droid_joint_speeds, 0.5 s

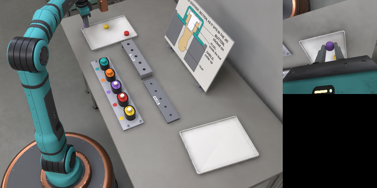R joints -72 5 97 0 77 56, 259 617 932, 1 1 -100, -28 96 0, 27. Camera 407 -778 2003, 6 63 -78, 99 -13 -4

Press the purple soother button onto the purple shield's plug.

[0.24, -0.30, 0.30, 0.00, 0.00, -0.24, 1.00]
